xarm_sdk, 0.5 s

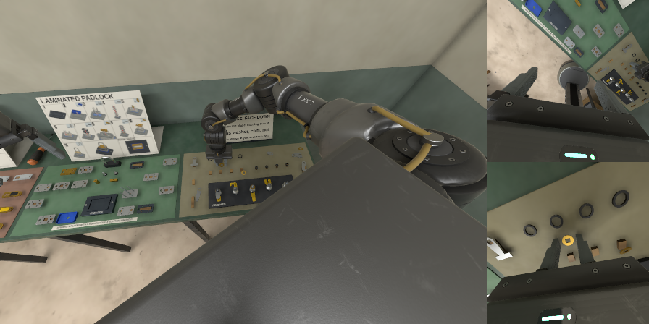R 535 -219 14, 0 0 -100, -57 -82 0, 31. L 549 228 406, 0 0 -100, 0 -100 0, 110. Head -36 58. Camera 107 -40 744, 43 -31 -85, -58 -81 0
right.set_servo_cartesian([535.4, -219.1, 14.0, -180.0, 0.1, -35.0])
right.set_gripper_position(240)
left.set_servo_cartesian([549.4, 228.3, 406.3, -180.0, 0.1, 0.0])
left.set_gripper_position(850)
head.move(-35.7, 57.7)

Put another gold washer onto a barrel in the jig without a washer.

right.set_servo_cartesian([534.7, -218.5, 11.8, -179.9, 0.0, -34.9])
right.set_gripper_position(93)
left.set_servo_cartesian([549.3, 228.3, 406.4, -180.0, 0.1, 0.1])
head.move(-35.6, 57.7)
